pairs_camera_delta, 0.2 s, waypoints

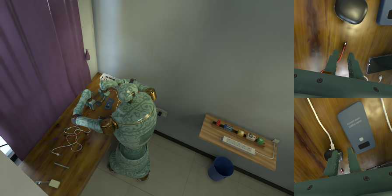R -434 7 2173, -17 65 74, 86 47 -22, 22. L -542 100 2137, 8 69 72, 87 31 -39, 24. Base. Camera 2120, 12 -59 -80

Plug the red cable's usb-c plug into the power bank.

R: position x=+0 y=+0 z=+0 | L: position x=+6 y=-2 z=-2 rotation rx=+5.5 ry=-7.6 rz=+5.2 | base forward=+0 left=+0 turn_left=+0.0
